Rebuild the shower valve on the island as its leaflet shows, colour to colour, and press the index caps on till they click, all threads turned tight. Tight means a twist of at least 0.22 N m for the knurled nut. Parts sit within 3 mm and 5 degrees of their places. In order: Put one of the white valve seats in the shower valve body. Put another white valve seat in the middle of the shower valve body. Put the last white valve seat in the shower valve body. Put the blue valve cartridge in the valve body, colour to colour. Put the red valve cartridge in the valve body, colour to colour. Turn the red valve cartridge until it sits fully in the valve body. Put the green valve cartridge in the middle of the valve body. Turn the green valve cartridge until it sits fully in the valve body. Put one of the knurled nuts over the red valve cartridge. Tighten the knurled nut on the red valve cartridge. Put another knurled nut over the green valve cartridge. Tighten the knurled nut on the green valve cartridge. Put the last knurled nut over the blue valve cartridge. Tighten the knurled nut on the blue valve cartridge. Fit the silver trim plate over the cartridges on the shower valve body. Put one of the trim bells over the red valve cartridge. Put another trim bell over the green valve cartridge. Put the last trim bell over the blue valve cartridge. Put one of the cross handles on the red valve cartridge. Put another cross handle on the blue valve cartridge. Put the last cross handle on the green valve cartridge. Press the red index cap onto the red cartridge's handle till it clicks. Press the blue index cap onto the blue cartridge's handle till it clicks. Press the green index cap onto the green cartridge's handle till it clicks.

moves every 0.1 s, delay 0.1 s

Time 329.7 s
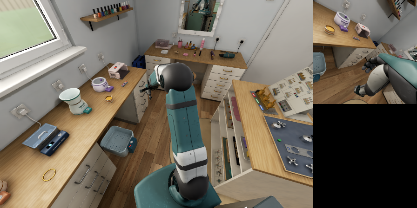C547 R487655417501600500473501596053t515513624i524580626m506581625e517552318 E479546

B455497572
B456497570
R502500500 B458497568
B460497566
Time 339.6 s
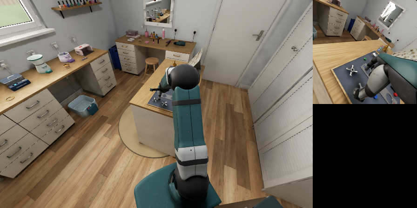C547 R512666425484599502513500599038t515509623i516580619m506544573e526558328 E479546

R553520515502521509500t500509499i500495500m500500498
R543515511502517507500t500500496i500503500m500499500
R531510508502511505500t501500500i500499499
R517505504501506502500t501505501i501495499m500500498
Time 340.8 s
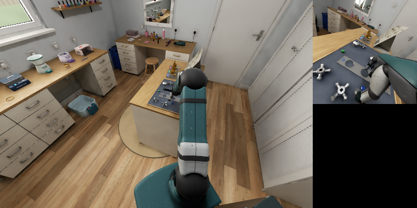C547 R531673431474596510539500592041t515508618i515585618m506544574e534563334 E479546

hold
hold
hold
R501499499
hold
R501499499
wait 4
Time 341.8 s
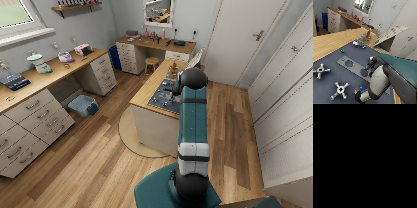C547 R531673431474596511539500592042t515508618i515586619m506544574e534563333 E479546

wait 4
Rt500499501i500502502m500500501
Rt501494504i502507505m499501514
Rt501488506i504514506m499512534
Rt499484504i507515504m499542546
Rt499486501i506512501m501554535
Rt501493500i505506500m501545516
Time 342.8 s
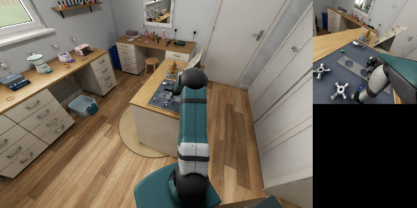C547 R531673431474596511539500592076t515494623i521602625m505567618e534563333 E479546

Rt501497500m501527502
Rt500498500i501500500m501513500
hold
hold
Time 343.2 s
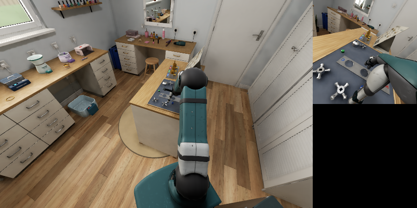C547 R531673431474596511539500592096t515488623i524604625m507606626e534563333 E479546

R501500501t500501501i500499501m500499500
R503498504499498498500t500512502i500488501m500488500
R505497508498496497500
R507496510498496496500t500513501i500489500m500489500
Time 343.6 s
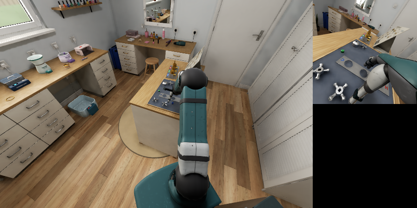C547 R533672433477597508536501593082t515497625i524593626m507595626e534564334 E479546

R508495510498496496500t500508500i500492499m500490500
R509494513498495495500i500498500m500495500
R510494515497493494500t500503498i500497500m500495500
R511493517496492494500t500498500i500497500
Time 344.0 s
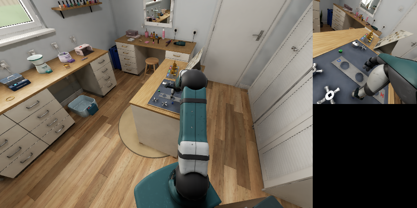C547 R536670438483599503529502596070t515504625i524588626m507589626e536567336 E479546

R512492519496492493500t500507500i500493499m500493499
R513492518497492494500t500503500i500501500m500498500
R512493516497493494500t500513499i500498500m500495499
R510494513498494495500t500500499i500503500m500502500
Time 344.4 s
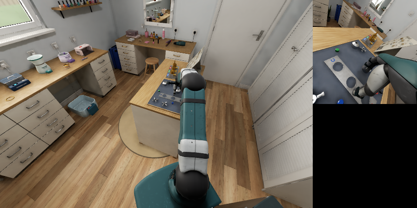C547 R542667446494600495516506598057t515512624i524584625m506583625e537573340 E479546

R507496511498495496500t500498500
R506496510498496497500
R506496509498496497500
R504498506t500499500m500501500
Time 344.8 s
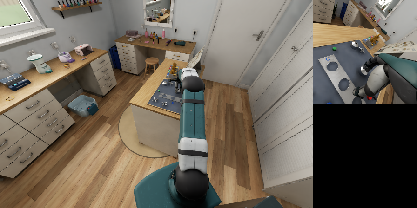C547 R545665450499600492510508599063t515508625i524586625m507586625e538578343 E479546

hold
hold
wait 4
Rt500499500i500501500m500499500
Rt500495500i498506501m499489498
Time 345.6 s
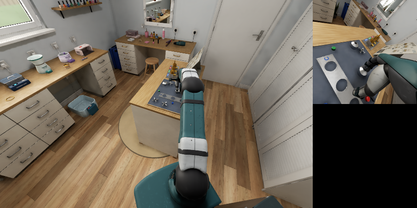C547 R545665451499600492510508599064t515507624i524586625m507586625e539579343 E479546

Rt500488500i495513500m498467480
Rt500486500i494513500m499461461
Rt500487499i494512498m501472458
Rt500491498i496507498
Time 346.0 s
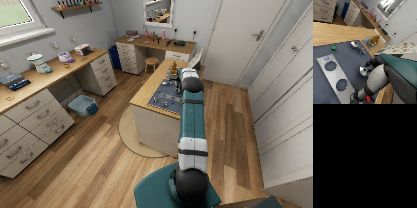C547 R545665451499600492510508599067t515493624i518602625m505546589e539579343 E479546

hold
Rm500499494
hold
Rm500500497
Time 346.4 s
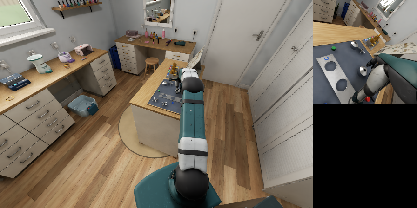C547 R545665451499600492510508599072t515488623i515605624m506543575e539579343 E479546

hold
R500501499501501500500t500515501i499490501
R499502498502502501500t500517499i499488501
R497503497503504503500t500516496i500487500
R496504497503505503500t500507496i500490494
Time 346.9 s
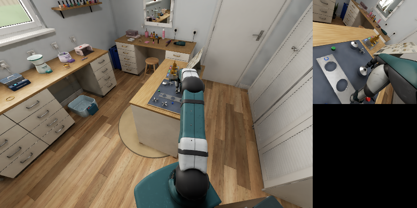C547 R545666450497600494512506599052t515502623i515594625m506543575e538577343 E479546

R496506496503506504500t500503495
R495508495503508506500t500504501i500495499m500500499
R494509494504509507500t502500499i500500498
R494509494504510507500t501500499
